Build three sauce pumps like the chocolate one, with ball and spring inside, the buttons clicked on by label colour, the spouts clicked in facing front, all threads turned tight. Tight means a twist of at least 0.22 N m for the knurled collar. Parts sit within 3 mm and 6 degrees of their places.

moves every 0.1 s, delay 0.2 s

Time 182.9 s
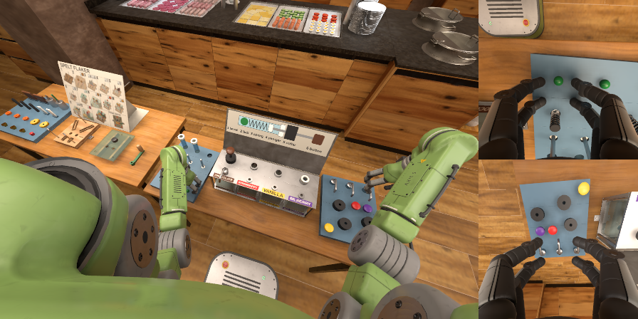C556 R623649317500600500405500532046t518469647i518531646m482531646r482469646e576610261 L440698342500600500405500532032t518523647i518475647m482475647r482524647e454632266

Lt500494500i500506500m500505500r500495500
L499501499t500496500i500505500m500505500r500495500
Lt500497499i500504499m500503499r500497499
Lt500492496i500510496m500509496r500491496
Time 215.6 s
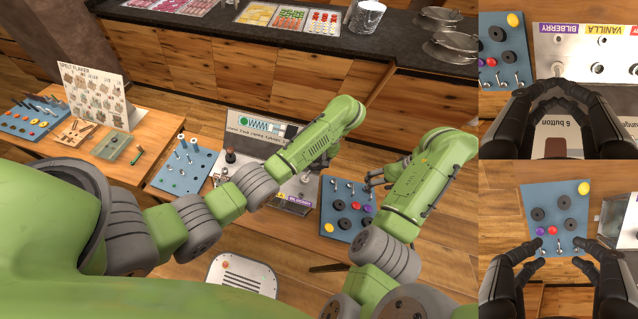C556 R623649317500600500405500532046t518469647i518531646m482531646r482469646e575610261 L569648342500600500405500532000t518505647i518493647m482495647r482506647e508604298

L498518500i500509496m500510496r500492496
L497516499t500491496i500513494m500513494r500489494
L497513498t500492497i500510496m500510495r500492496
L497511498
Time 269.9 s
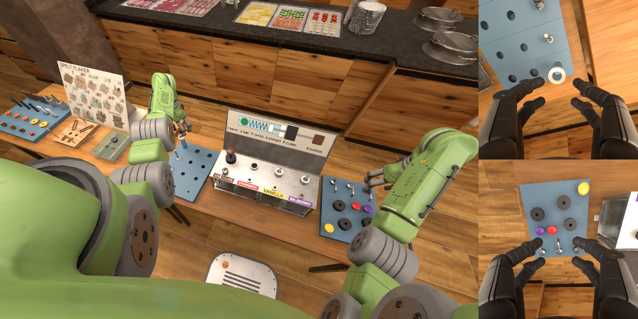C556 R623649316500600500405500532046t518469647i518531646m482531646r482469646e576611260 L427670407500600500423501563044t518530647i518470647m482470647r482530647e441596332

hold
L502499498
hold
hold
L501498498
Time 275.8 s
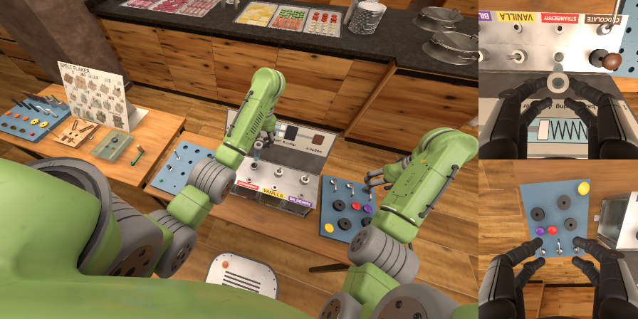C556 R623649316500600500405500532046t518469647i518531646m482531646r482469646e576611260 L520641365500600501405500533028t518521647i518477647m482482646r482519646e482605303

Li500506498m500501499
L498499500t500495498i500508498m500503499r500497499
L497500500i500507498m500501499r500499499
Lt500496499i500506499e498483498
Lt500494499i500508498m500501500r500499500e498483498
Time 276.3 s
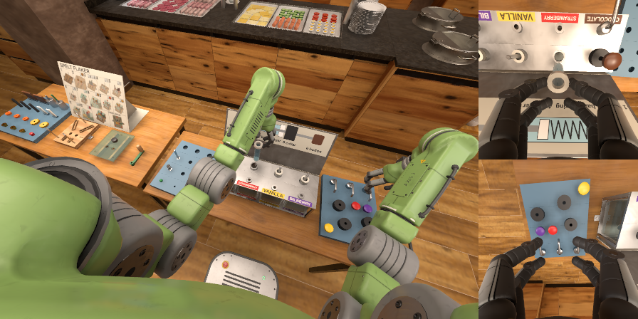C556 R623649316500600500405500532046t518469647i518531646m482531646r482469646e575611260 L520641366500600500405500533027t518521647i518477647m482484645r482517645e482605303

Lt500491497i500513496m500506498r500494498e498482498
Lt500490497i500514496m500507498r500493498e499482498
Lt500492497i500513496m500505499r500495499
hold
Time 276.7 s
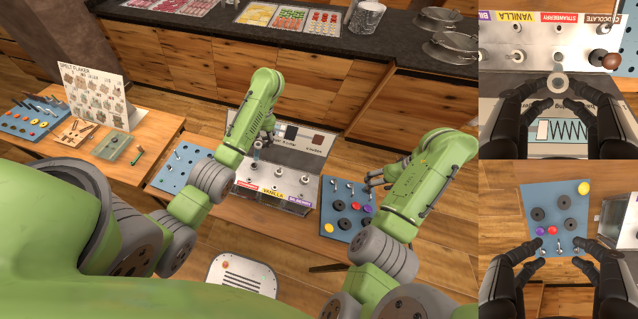C556 R623649316500600500405500532046t518469647i518531646m482531646r482469646e575611260 L520641366500600500405500533027t518520647i518478647m482488644r482513644e482605303

L495500497499500498500t500494498i500510497m500497501r500503501
L487503494497500492500t500495498i500508497m500495501r500505501
Re501501501 L482504490496500488500t500496499i500506498m500494502r500506502e479508492
L481504488495500487500t500497499i500505498m500495501r500505501e477507491
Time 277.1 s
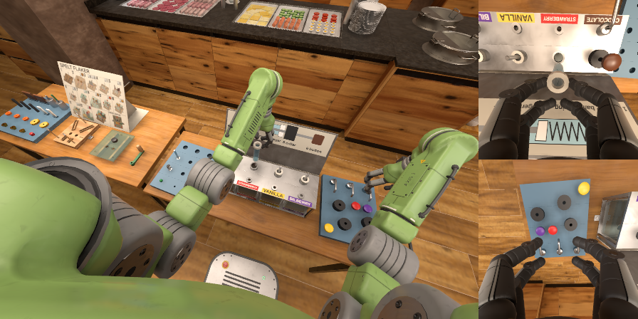C556 R623649316500600500405500532046t518469647i518531646m482531646r482469646e575611260 L517642365505600498406505533027t518521647i518478647m482488644r482513644e479606302

Re501501501 L485504490496500489500i500505499m500497501r500503501e483505492
L492505495t500496498i500506498m500499500r500501500e492504497
Re501501502 L497504499t500493498i500510497m500504499r500496499e498500500
L498503501t500489497i500515495m500509497r500491497
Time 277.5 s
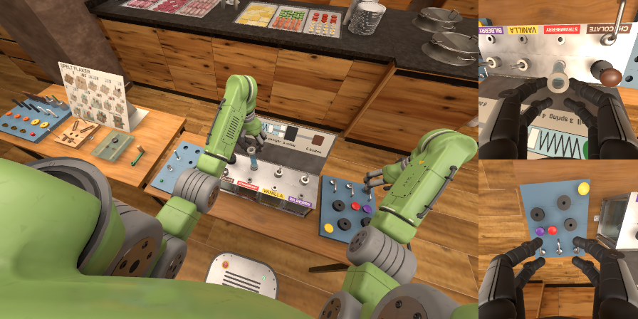C556 R623650317500600500405500532046t518469647i518531646m482531646r482469646e576612261 L513645361520598493408521532028t518521647i518477647m482483645r482517645e472610298

L500500499501500503500t500486495i500520493m500513495r500487495
L505499497503500508500t500487496i500518494m500509497r500491497
L511499494504500511500t500491497i500514496m500501500r500499500
L513500493504500513500t500493498i500511497m500494502r500506502
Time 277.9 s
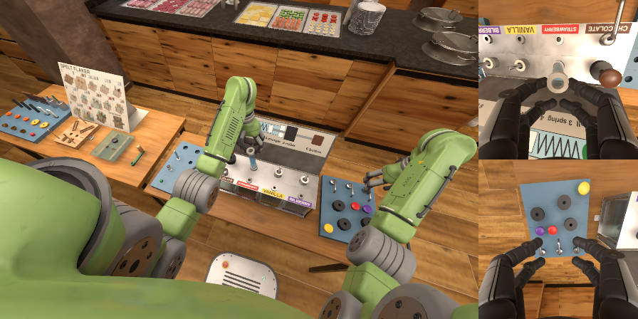C556 R623650316500600500405500532046t518469647i518531646m482531646r482469646e576613260 L513646361514599495407515532026t518520647i518478646m482494642r482507642e473609297

L511505495504500511500t500495499i500508498m500493503r500507503
L506515498t500496499i500507499m500492503r500508503
L501527499t500496499i500506499m500494502r500506502
L498537500t500496499i500505499m500495501r500505501
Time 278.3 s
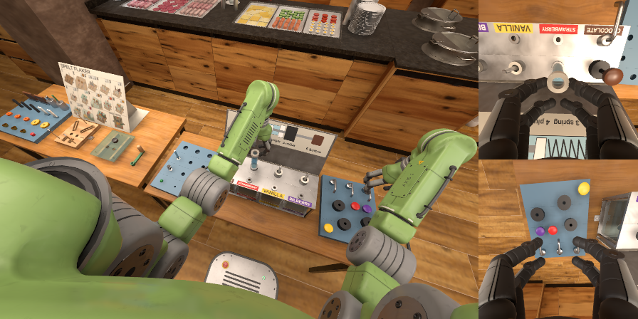C556 R623650317500600500405500532046t518469647i518531646m482531646r482469646e575613261 L517649360500600500406500533027t518521647i518478647m482487645r482514645e478609297

L498540500t500497499i500505499
L499535499i500504499m500497501r500503501
L499526499
L499515499t500497499
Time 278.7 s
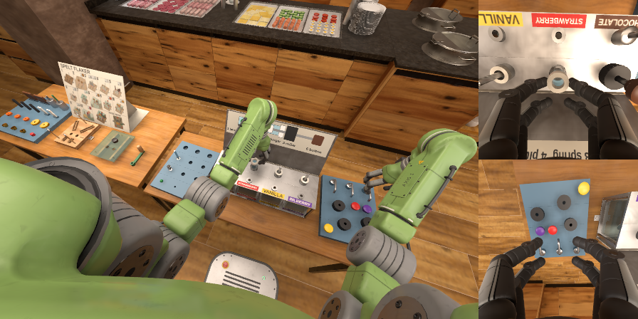C556 R623650316500600500405500532046t518469647i518531646m482531646r482469646e576613260 L517665359500600500406500533028t518521647i518477647m482482646r482518646e478619295

L499506499
L499502499t500498499r500501500
Li500503499m500499500
Lt500496498i500505498m500501499r500499499
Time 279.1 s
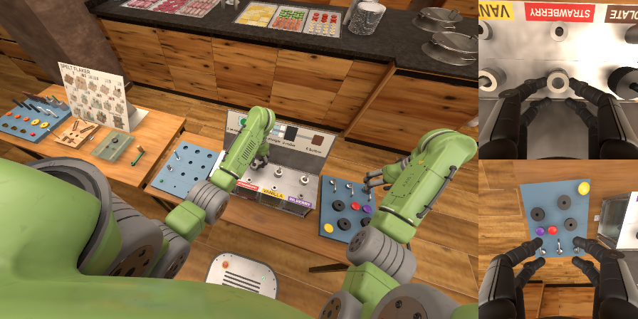C556 R623650317500600500405500532046t518469647i518531646m482531646r482469646e576613261 L517670360500600500405500533028t518521647i518477647m482481646r482520646e477621295

Lt500493498i500509497m500505498r500494498
Lt500496499i500506499m500503499r500497499
L499499499500499500500t500500501i500500501m500499501r500501501
Lt500502500i500499500m500496501r500505501
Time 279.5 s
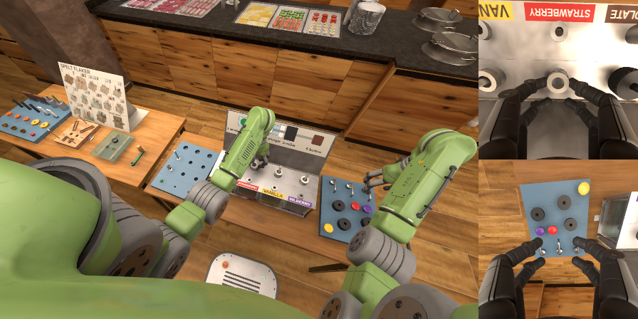C556 R623650317500600500405500532046t518469647i518531646m482531646r482469646e576613261 L517670360500600500406500533027t518521647i518477647m482484645r482516645e477621295

L499500499500500500500t500502500i500498500m500495501r500505501
Lt500503500i500498500m500496501r500505501
Lt500503500i500497500m500496500r500504500
Lt500506500i500494500m500492500r500507500
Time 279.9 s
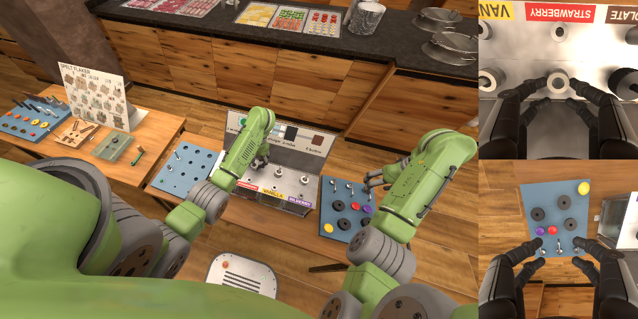C556 R623650317500600500405500532046t518469647i518531646m482531646r482469646e576613261 L517670360500600500405500532032t518524647i518475647m482480646r482521646e477621295

Li500495500r500506500
L498493499i500498499m500494500
L497482498
L491470497
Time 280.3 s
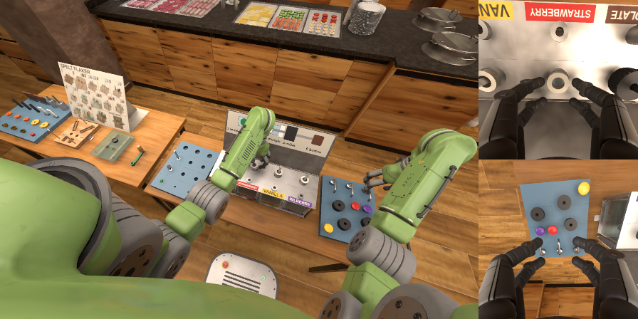C556 R623650317500600500405500532046t518469647i518531646m482531646r482469646e576613261 L517669360500600500405500532042t518529647i518471647m482472646r482528646e477620295

L480457496r500501500
L470452494
L463459492
L455474490
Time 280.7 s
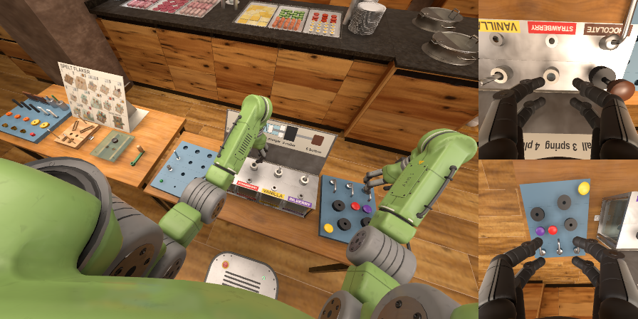C556 R623650316500600500405500532046t518469647i518531646m482531646r482469646e575613261 L510652358500600501405500532042t518529647i518471646m482471646r482529646e474613293

L447496488e476494480
L442514488e476506477
L440524488e478513476
L442529489
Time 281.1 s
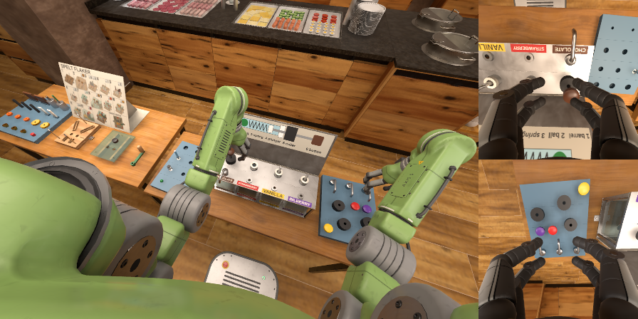C556 R623651317500600500405500532046t518469647i518531646m482531646r482469646e576613261 L488649354501600500405501532042t518529647i518471646m482471646r482529646e464611284

L443529492
L442529496
L442530499
L443530502
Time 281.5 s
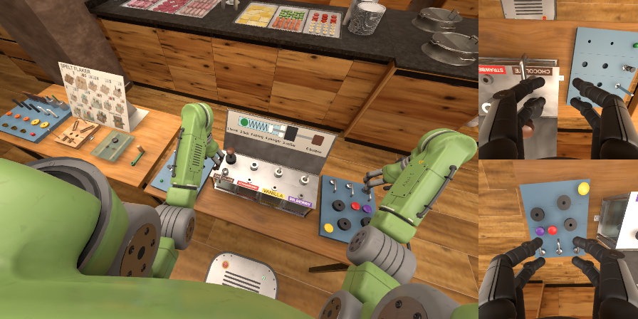C556 R623650317500600500405500532046t518469647i518531646m482531646r482469646e576613261 L463661351501600500405501532042t518529647i518471646m482471646r482529646e457618276

L443529504
L442528505
L442528505
L443528506
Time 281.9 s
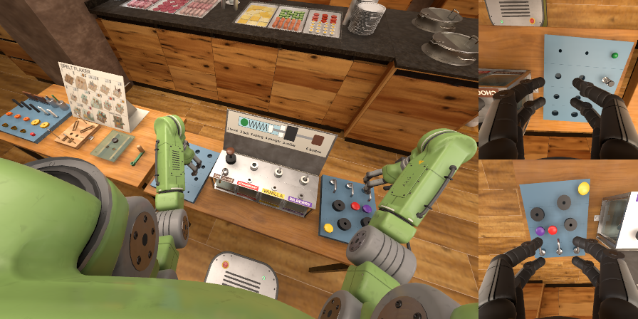C556 R623650317500600500405500532046t518469647i518531646m482531646r482469646e576613261 L438674352501600499405501532042t518529647i518471646m482471646r482529646e452623278

L443529506
L448526505
L458520504
L471513502e489498510
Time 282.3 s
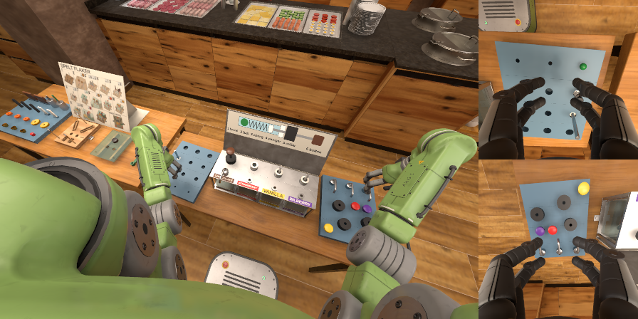C556 R623650317500600500405500532046t518469647i518531646m482531646r482469646e576613261 L414687355501600499405501532042t518529647i518471646m482471646r482529646e444625284

L484507501e494498505
L493502500e498500502
Le500501501
hold
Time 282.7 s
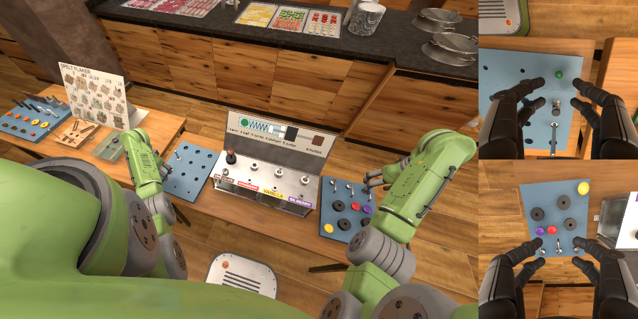C556 R623650317500600500405500532046t518469647i518531646m482531646r482469646e576613261 L406691356501600500405501532042t518529647i518471646m482471646r482529646e441625287

L500499500
hold
L500503500e500507500
L501510500e500509501
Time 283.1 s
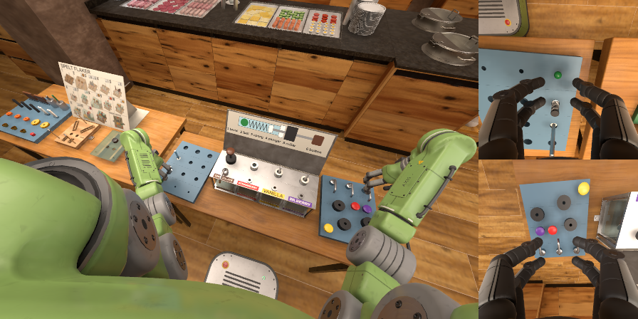C556 R623650317500600500405500532046t518469647i518531646m482531646r482469646e576613261 L405691356500600500405500532042t518529647i518471646m482471646r482529646e441625287

L501515500e500506501
L500516500
L500515499
L500509499
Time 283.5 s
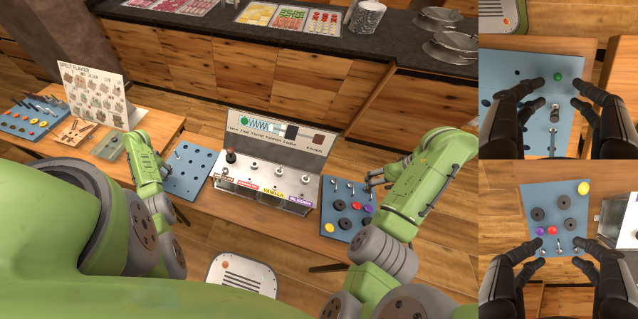C556 R623648317500600500405500532046t518469647i518531646m482531646r482469646e576611261 L406695356500600500405500532042t518529647i518471646m482471646r482529646e441626288

L500504499
hold
hold
hold
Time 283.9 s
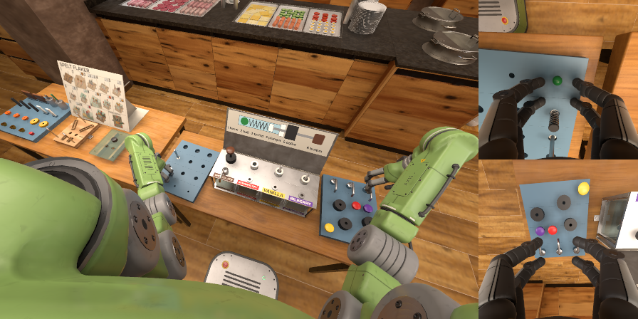C556 R623648317500600500405500532046t518469647i518531646m482531646r482469646e576611261 L405698356500600500405500532042t518529647i518471646m482471646r482529646e440627288

L501501498t500494499i500504500m500504500r500496500
Lt500489499i500510500m500510500r500490500
Lt500488499i500511500m500511500r500489500
L500501498t500489500i500511500m500511500r500489500
Lt500491500i500511500m500511500r500489500
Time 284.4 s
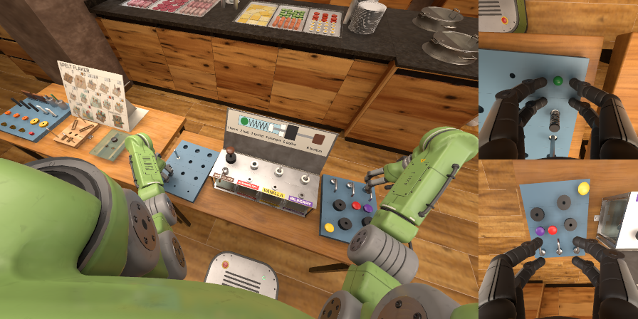C556 R623648317500600500405500532046t518469647i518531646m482531646r482469646e576611261 L406698356500600500405500532025t518520646i518479646m482478646r482522646e441627288

Lt500497499i500505498m500506498r500494498
Lt500493497i500511496m500512496r500488496
Lt500490496i500515494m500514494r500486494
Lt500490496m500511495r500489495
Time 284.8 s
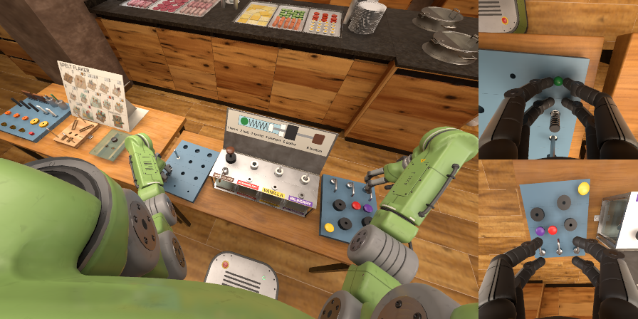C556 R623648317500600500405500532046t518469647i518531646m482531646r482469646e576611261 L406698356500600500405500532012t518514646i518486645m482489645r482511645e441627288

Lt500490496m500507497r500492497
Lt500490496i500515494m500507497
L501499499
L505491499
L511481499
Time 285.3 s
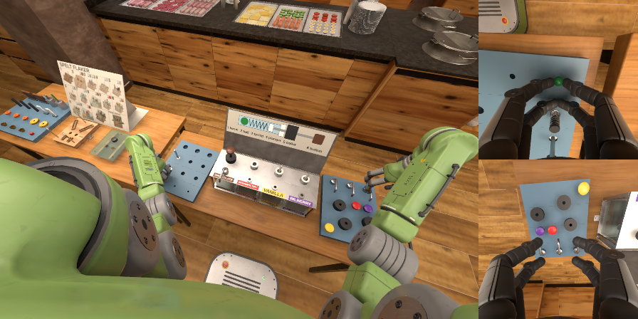C556 R623648317500600500405500532046t518469647i518531646m482531646r482469646e576611261 L406698356500600500405500532010t518513645i518487645m482494643r482506643e441627288

L526472500t500493498i500509497m500502500r500498500
L541466501t500492497i500511496m500504498r500496498
L549463501t500490496i500513495m500506497r500495497
L551462501i500515494m500508496r500493496
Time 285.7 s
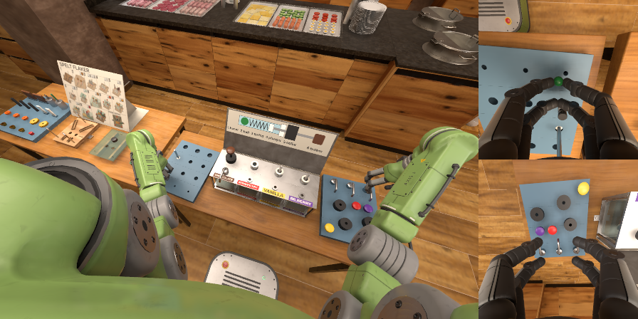C556 R623648317500600500405500532046t518469647i518531646m482531646r482469646e576611261 L414689356500600500405500532011t518513646i518486646m482493643r482506644e446626284

L552462501m500507497
L552462501t500489496i500516494m500508497r500492497
L551462502i500515494
L551462502
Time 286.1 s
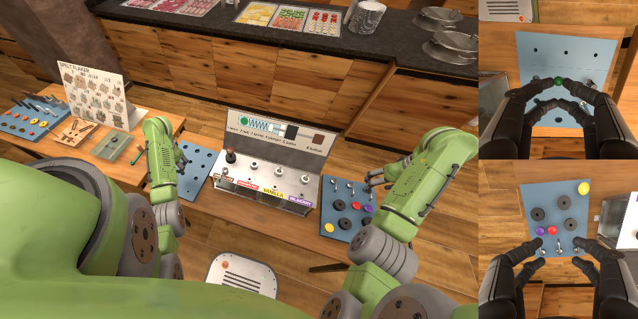C556 R623648317500600500405500532046t518469647i518531646m482531646r482469646e576611261 L436673357499600500405499532010t518513646i518487646m482494643r482506643e452621282

L552462501
L552462501
L554466502
L557472502
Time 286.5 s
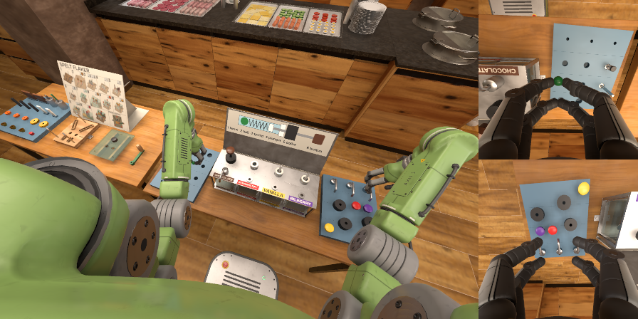C556 R623648317500600500405500532046t518469647i518531646m482531646r482469646e576611261 L459656358499600500405499532010t518513646i518486646m482494643r482506643e457614284

L560482501
L561492501e521493515
L562500502e523493514
L561506502e524495514
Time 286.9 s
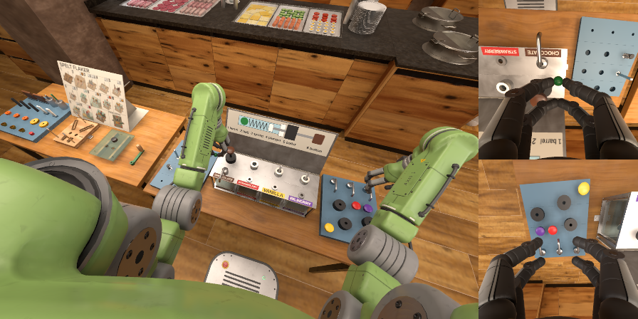C556 R623648317500600500405500532046t518469647i518531646m482531646r482469646e576611261 L485646359499600500405499532010t518513646i518486646m482494643r482506643e466608289

Re501499501 L555521501e523507512
L546534501
L531535501
L518529500
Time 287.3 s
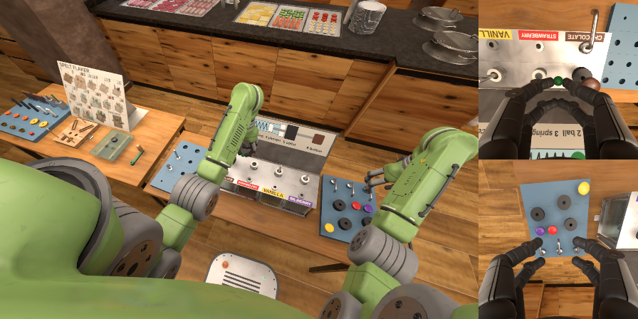C556 R623648317500600500405500532046t518469647i518531646m482531646r482469646e576610261 L510652359499600499405499532010t518513646i518486646m482494643r482506643e476610295

L508521500
L501511500
L498504499t500491496i500513495m500505498r500495498
Lt500494498i500508498m500501500r500499500
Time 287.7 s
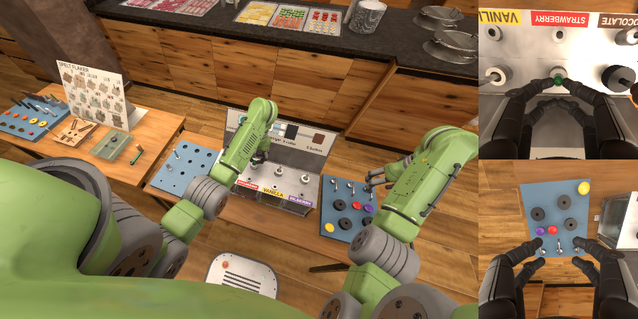C556 R623648316500600500405500532046t518469647i518531646m482531646r482469646e576610261 L518663360500600500405500532010t518513646i518486646m482494643r482506643e478615295

Lt500495498i500506498m500499500r500501500
Lm500499500r500501500
Lt500496499i500506498
Lt500499499i500502499m500501500r500499500
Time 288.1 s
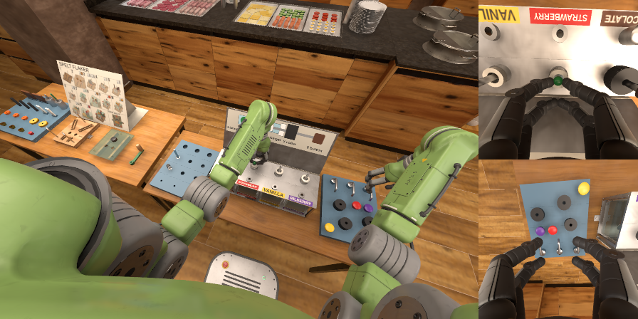C556 R623648317500600500405500532046t518469647i518531646m482531646r482469646e576610261 L518664360500600500405500532011t518513646i518486647m482493644r482507644e478615295

Lt500501500i500499500m500501500r500499500
Lt500501500m500499500r500501500
Lt500502500i500498500m500498500r500502500
Lt500502500i500498500m500497500r500503500
